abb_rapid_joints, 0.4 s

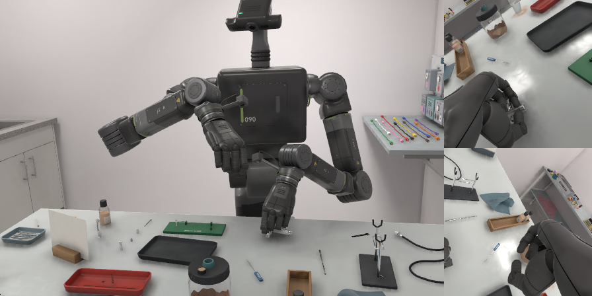R joints 70 39 -57 115 59 -82 36, 468 -92 203, 5 3 -100, 86 50 6, 4, tips 17 33 107, 18 61 108, 6 44 74, -10 40 66, -21 39 59. L joints 18 13 -42 121 14 -87 35, 367 -10 12, -7 -19 -98, -94 34 0, 0, tips 17 -35 106, 19 -54 108, 7 -45 62, -10 -43 55, -22 -42 50. Torso joints 369. Base. Camera 1378 -68 502, -97 -5 -24, -4 100 -4
T_ROB_R: MoveAbsJ [70.1,39.1,-57.1,115.3,58.8,-81.9,36.3], vmax, fine, tool0;
T_ROB_R: g_MoveTo 4.5;
T_ROB_R: Set_thumb [17.4,32.8,106.7];
T_ROB_R: Set_index [18.3,61.0,107.8];
T_ROB_R: Set_middle [6.2,43.6,73.8];
T_ROB_R: Set_ring [-9.8,39.9,65.8];
T_ROB_R: Set_little [-21.1,38.7,59.2];
T_ROB_L: MoveAbsJ [18.0,12.6,-41.8,121.0,13.8,-86.9,34.6], vmax, fine, tool0;
T_ROB_L: g_MoveTo 0.3;
T_ROB_L: Set_thumb [17.1,-34.6,106.1];
T_ROB_L: Set_index [19.0,-54.5,107.8];
T_ROB_L: Set_middle [6.6,-45.3,62.0];
T_ROB_L: Set_ring [-9.9,-43.4,55.3];
T_ROB_L: Set_little [-22.1,-41.8,50.2];
Set_torso [369.4];
Set_base [0.0,0.0,0.0];

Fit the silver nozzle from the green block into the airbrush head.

T_ROB_R: g_MoveTo 4.0;
T_ROB_R: Set_thumb [17.4,32.9,106.7];
T_ROB_R: Set_index [18.3,60.9,107.7];
T_ROB_R: Set_middle [6.2,43.7,73.7];
T_ROB_R: Set_ring [-9.8,39.9,65.9];
T_ROB_R: Set_little [-21.8,39.3,59.3];
T_ROB_L: MoveAbsJ [17.3,13.0,-42.1,120.3,13.3,-85.3,34.2], vmax, fine, tool0;
T_ROB_L: g_MoveTo 0.0;
T_ROB_L: Set_thumb [16.8,-41.9,103.9];
T_ROB_L: Set_index [21.8,-42.5,98.8];
T_ROB_L: Set_middle [6.6,-45.3,60.9];
T_ROB_L: Set_ring [-10.0,-43.7,54.9];
T_ROB_L: Set_little [-21.3,-42.4,50.8];
